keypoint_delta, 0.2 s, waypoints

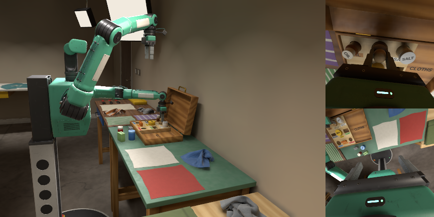R -81 43 1478, 0 100 0, 29 0 -96, 110. L 10 575 1961, 0 100 0, 29 0 -96, 35. Base. Camera 648, 1 24 97, 100 -3 0

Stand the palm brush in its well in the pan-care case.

R500500500 L500505500499501504501501496 B500500500
